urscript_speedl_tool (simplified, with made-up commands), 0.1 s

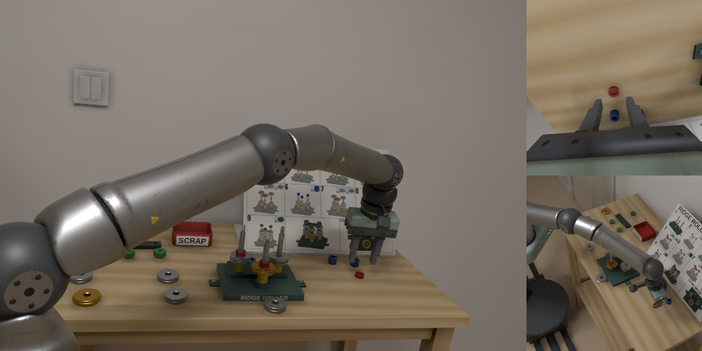R 287 427 994, -1 98 17, -100 0 -5, 40. Base. Camera 1319, 3 25 97, 99 -12 0

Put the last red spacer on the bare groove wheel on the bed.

speedl(in_tool([0.013, 0.000, 0.071, 0.00, 0.00, 0.00]), a=5)
rq_move(162)
set_base([0.000, 0.000, 0.00])
